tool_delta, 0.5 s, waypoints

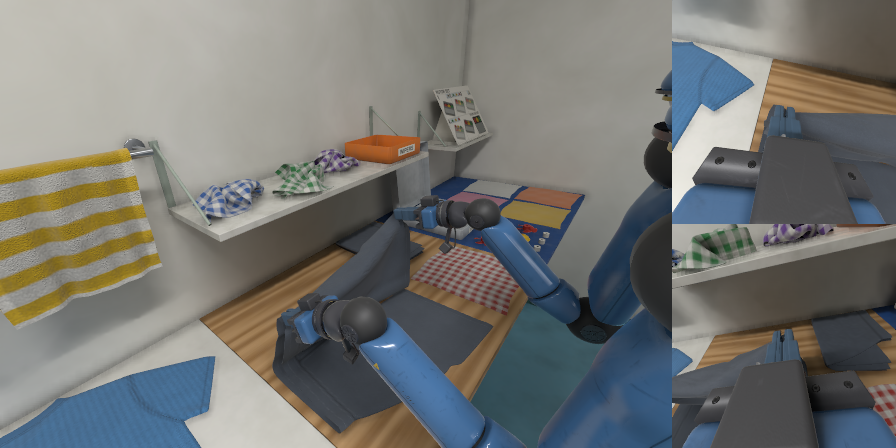R 158 345 819, -72 21 66, 67 0 74, 4. L -127 450 534, -67 44 60, 67 1 74, 3. Base. Camera 1408, -3 41 91, 100 6 0

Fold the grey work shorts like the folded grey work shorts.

R448500450500494499499 L463499474499491500503 B500500500
